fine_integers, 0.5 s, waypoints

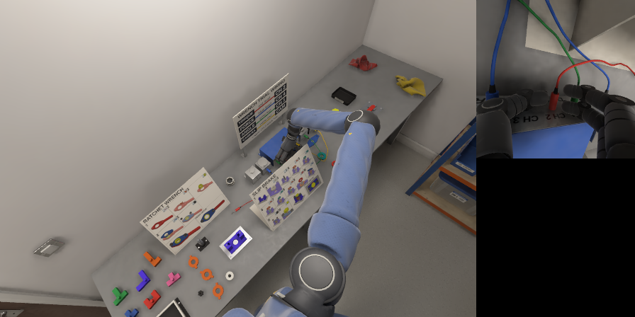R 512 -846 844, 8 32 -94, 9 94 33, 22, tips 0 -23 159, 15 22 160, -15 21 160. Base. Camera 105 -117 2245, 40 -35 -85, -81 -57 -14
51240,-84610,84379,1512,30289,5115,2162,0,-2283,15859,1517,2152,15972,-1517,2106,15974,0,0,0

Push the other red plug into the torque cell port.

50963,-84442,86535,1603,30478,4697,2114,0,-2310,15826,1517,2252,16011,-1517,2107,15954,10,-11,5
